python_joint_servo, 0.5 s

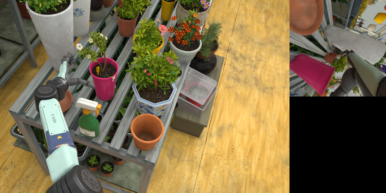R joints 10 64 -35 50 -49 39 11, 662 -497 189, -43 -85 -32, 90 -42 -9, 96, tips 15 -36 106, 21 130 107, 4 131 108, -13 131 104, -30 123 86. Camera 172 61 1053, 22 -55 -81, -88 -48 8
arm.servo_j([0.176, 1.116, -0.604, 0.871, -0.862, 0.680, 0.199])
arm.gripper.move(0.096)
arm.move_thumb(0.015, -0.036, 0.106)
arm.move_index(0.021, 0.130, 0.107)
arm.move_middle(0.004, 0.131, 0.108)
arm.move_ring(-0.013, 0.131, 0.104)
arm.move_little(-0.030, 0.123, 0.086)

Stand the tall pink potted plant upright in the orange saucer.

arm.servo_j([0.189, 1.187, -0.636, 0.803, -0.871, 0.712, 0.250])
arm.move_thumb(0.015, -0.037, 0.106)
arm.move_little(-0.031, 0.124, 0.084)
